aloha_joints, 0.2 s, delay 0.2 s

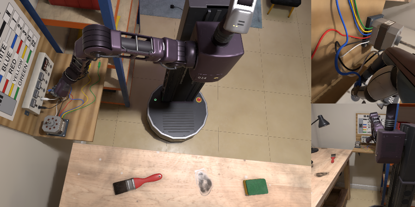R joints -17 124 -83 102 -45 -46 124, 144 -707 75, -16 -85 -50, 97 -3 -26, 2, tips 13 27 106, 14 46 106, 6 37 56, -9 35 50, -18 34 46. Torso joints 677. Base. Camera 522 -292 998, -32 6 -94, 2 100 6
[-0.295, 2.165, -1.449, 1.776, -0.782, -0.799, 2.164, 0.02, 0.013, 0.027, 0.106, 0.014, 0.046, 0.106, 0.006, 0.037, 0.056, -0.009, 0.035, 0.050, -0.018, 0.034, 0.046, 0.677, 0.000, 0.000, 0.000]

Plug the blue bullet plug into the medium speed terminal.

[-0.386, 2.169, -1.324, 1.819, -0.468, -0.827, 1.972, 0.00, 0.013, 0.036, 0.103, 0.015, 0.038, 0.104, 0.006, 0.037, 0.057, -0.009, 0.035, 0.050, -0.017, 0.034, 0.046, 0.677, 0.000, 0.000, 0.000]
